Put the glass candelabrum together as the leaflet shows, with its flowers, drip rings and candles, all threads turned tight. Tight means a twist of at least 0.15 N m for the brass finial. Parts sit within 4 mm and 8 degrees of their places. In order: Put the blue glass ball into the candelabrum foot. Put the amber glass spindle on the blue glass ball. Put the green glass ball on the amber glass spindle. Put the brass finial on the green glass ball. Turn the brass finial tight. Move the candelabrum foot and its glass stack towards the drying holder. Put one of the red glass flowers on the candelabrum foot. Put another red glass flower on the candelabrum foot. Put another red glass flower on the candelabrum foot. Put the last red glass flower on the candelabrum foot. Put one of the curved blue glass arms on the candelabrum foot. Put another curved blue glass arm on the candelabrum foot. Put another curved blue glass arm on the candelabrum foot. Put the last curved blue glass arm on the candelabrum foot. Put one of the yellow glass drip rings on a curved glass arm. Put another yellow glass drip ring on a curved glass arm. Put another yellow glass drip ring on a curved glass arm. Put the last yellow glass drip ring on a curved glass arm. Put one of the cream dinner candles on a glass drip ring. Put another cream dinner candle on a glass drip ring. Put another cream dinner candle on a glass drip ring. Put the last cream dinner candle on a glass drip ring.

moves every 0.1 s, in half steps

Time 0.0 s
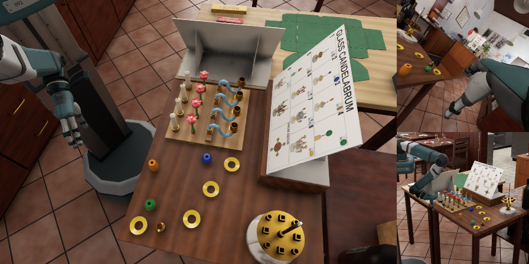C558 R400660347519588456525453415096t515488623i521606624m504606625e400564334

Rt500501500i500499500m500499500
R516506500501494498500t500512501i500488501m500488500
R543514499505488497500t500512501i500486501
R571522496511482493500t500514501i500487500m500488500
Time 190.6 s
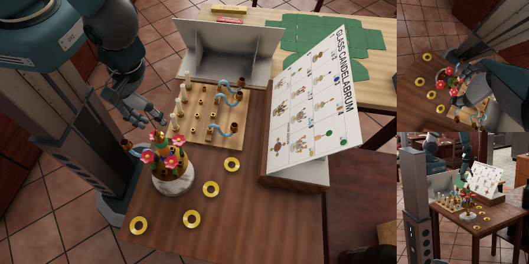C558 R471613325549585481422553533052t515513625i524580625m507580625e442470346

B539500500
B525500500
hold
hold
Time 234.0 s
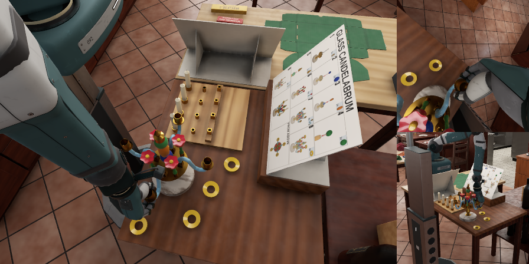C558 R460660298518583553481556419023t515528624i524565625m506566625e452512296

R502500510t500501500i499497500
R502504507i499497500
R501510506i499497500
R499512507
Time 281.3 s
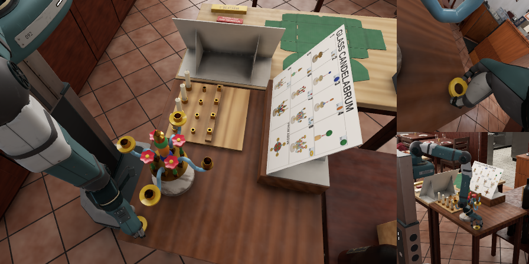C558 R443700285500600500553500415033t515513624i515578625m506543572e427560303

R500460500t500511499i501488499m500500497
R500452497m500500497
R500454500t500512499m500500497
R500464500i501489498m500500497
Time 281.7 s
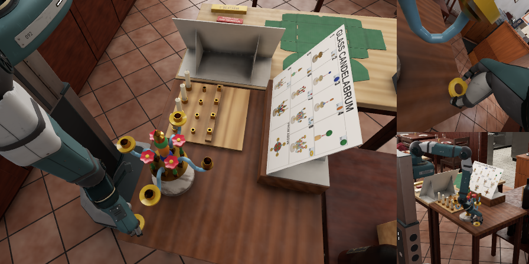C558 R443691284500600500553500415032t515513624i515577626m506543568e427551303

R500478500
R500488500m500500497
hold
hold
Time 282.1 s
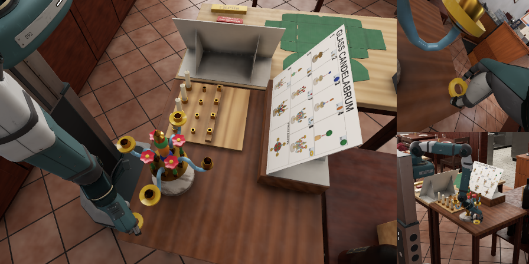C558 R443688285500600500553500415032t515513624i515577625m506544565e427547303

Rm500501498
hold
hold
R510474490
R524448481500498500500
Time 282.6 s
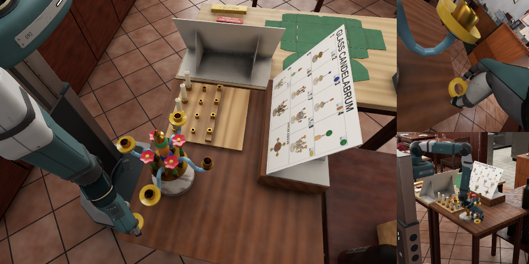C558 R444684283500600500553500415033t515513624i515577625m506545563e427545303

R545434470502494501500
R565430463502492501500
R577430463502490501500
R584432468502490501500
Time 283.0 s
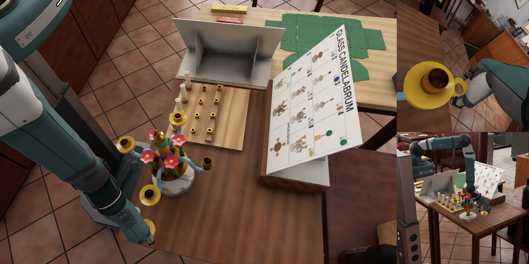C558 R458670276499600501559501419033t515513624i515577625m506545563e430531306

R589434477503488500500
R593436491502486501500
R593440510500484500500
R592444527500482500500
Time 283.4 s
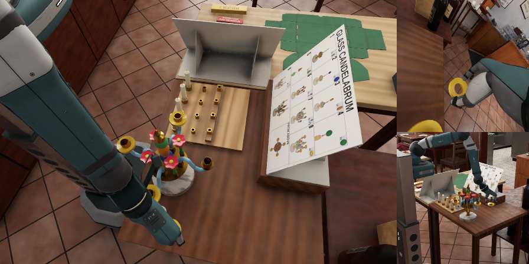C558 R478656275499600501567502426033t515513624i515577625m506545563e436521314

R583450550502482501500
R575456570502480501500
R564466586502480501500
R553476599502480501500
